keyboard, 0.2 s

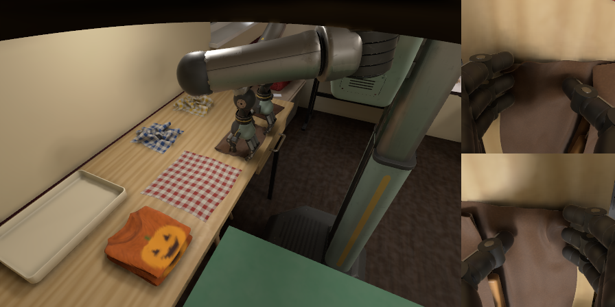R 138 647 965, -1 100 0, 89 1 -45, 47, tips 0 -34 145, 23 32 146, 0 31 147, -23 32 147. L 49 648 790, -1 100 1, -89 -1 45, 47, tips 0 33 145, 23 -32 146, 0 -31 147, -23 -31 147. Base. Camera 1446, 0 64 77, 100 -1 0

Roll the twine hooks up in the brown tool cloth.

R> r1 z5 middle 0 1 0 L> r1 z2
